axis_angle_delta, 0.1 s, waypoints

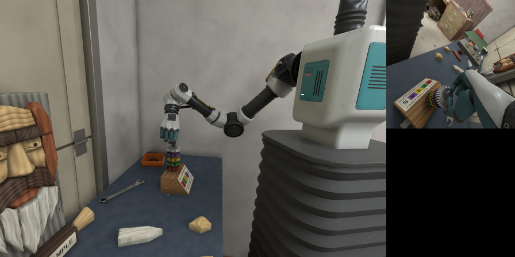R 447 -284 1019, 6 -1 -100, 5 100 0, 5, tips 17 31 106, 18 60 108, 6 43 74, -10 41 66, -22 39 59. Base. Camera 494 480 1275, -17 -96 -23, -99 16 4

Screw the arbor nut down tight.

position: 0.0 -0.1 -0.1; rotation: 0.02 0.08 -1.00 14.5; gripper: 0.3; thumb: 0.1 0.3 -0.2; index: 0.1 -0.3 -0.3; middle: 0.0 0.0 -0.2; ring: 0.0 0.0 -0.2; little: 0.0 0.0 -0.1
base: 0.0 0.0 0.0
